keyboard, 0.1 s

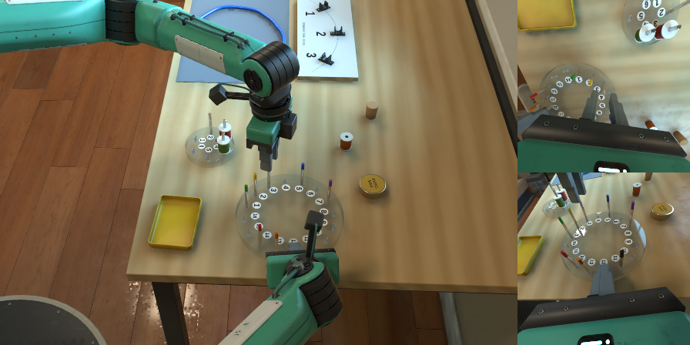R 59 883 612, -6 61 79, 100 0 7, 0. L 16 829 778, 0 100 0, 35 0 94, 22. Camera 918, 0 74 67, 100 0 0

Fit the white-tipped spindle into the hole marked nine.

L> f1
